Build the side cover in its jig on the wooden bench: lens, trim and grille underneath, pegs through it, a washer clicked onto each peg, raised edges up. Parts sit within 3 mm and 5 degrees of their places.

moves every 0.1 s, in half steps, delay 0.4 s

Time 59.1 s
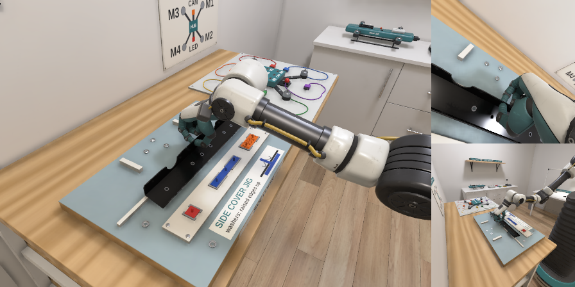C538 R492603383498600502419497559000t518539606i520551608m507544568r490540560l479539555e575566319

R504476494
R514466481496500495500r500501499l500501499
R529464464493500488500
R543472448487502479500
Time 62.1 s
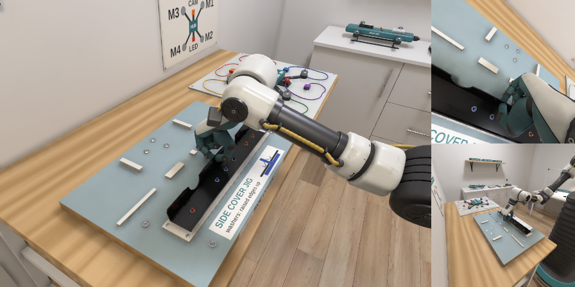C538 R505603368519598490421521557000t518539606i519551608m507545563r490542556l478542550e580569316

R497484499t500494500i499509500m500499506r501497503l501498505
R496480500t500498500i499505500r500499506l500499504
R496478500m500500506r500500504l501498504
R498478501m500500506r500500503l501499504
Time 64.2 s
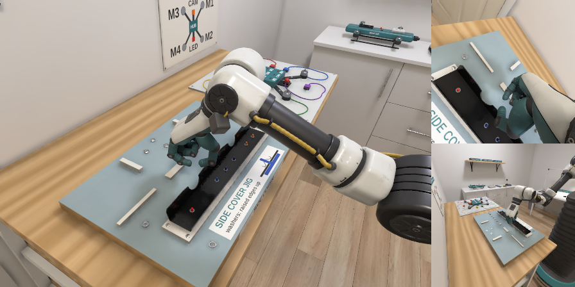C538 R492597354515599504402515511006t518532606i518562608m507544574r490540566l479539560e571570311

R462508449497438510500
R460512445497438510500
R459514443497438508500
R458516444497444508500
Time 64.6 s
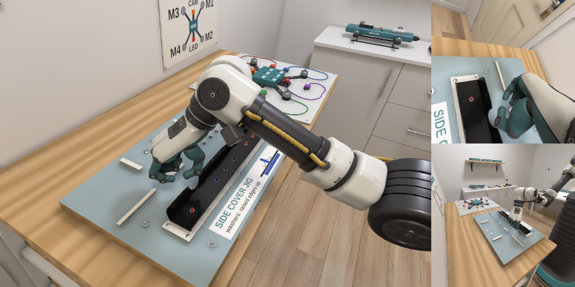C538 R484598345506599509405509469006t518532606i518562608m507544574r490540566l479539560e566569309

R462518451498456505500
R475516465497472503500
R490508480499486503500
hold
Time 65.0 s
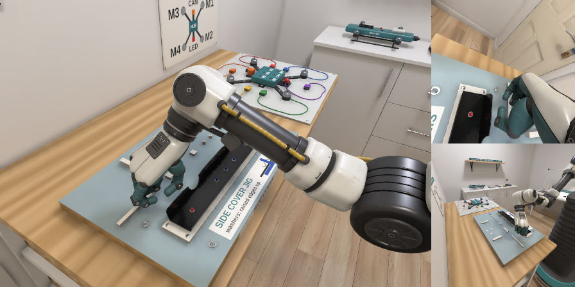C538 R476601334497600507427503432006t518532606i518562608m507544574r490540566l479539560e556565306

hold
hold
hold
hold
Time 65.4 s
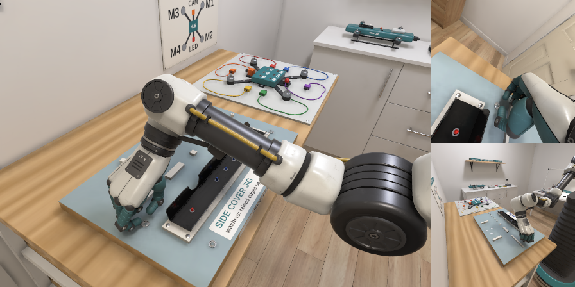C538 R471604328493600505440500420006t518532606i518562608m507544574r490540566l479539560e552563304

R500510500
R498520501
R500524500
R499516498502502499500
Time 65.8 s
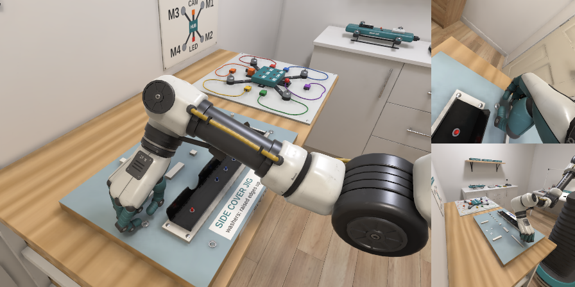C538 R471604328493600505440500420006t518532606i518562608m507544574r490540566l479539560e552563304

R501508497
hold
hold
hold
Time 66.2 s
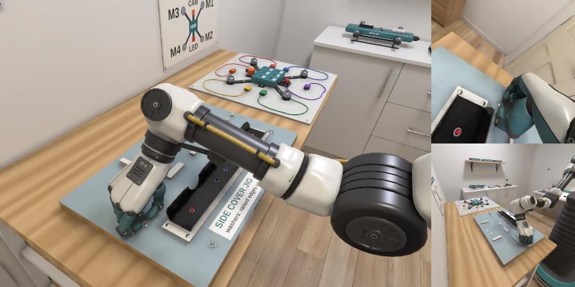C538 R471609329493600505439500420006t518532606i518562608m507544574r490540566l479539560e551563304

hold
R504498498
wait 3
Rt500505500i501495500
hold
R501498497i500495500
Rt500498500i500499500
Rt500501498i500497498m500500499r500500499l500500499
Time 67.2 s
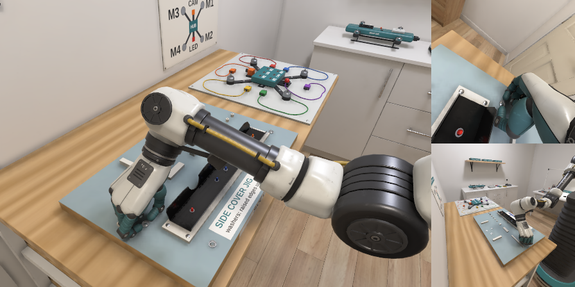C538 R471609329494600506439501421006t518532606i518562608m507544574r490540566l479539560e552563303

Rt501504497i501496497m500500497r500500497l501500497
R501484497t501506497i501494497
R504460498m500500497r500500497l501501497
R519438503i501494498m500500497r500500497l501500497
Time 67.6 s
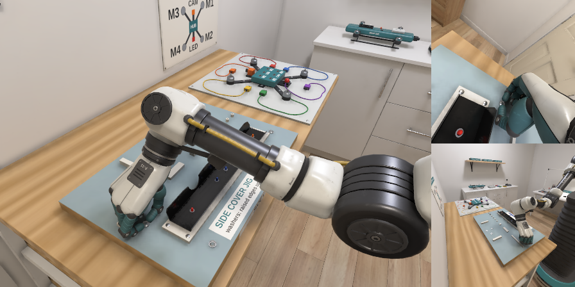C538 R471609328494600506439501421002t517534607i518558608m507544574r490540566l479539560e552563303

R546432512m500500497r500500497l500500498
R573448520m500500497r500500497l500500498
R590474526
R583504522m500500497r500501497l500501498
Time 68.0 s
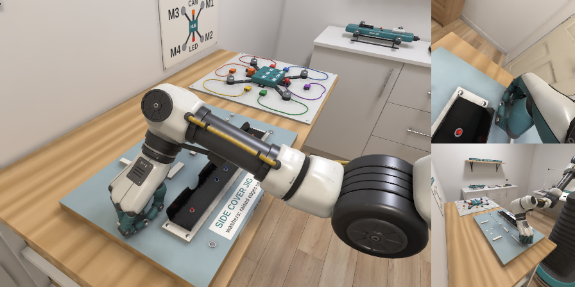C538 R471605329494600506439501421002t518534606i518558607m507544570r490540562l479540556e553564304

R558526515
R529530508m500500497l500501498
Rm500501498r499501499
R503502497
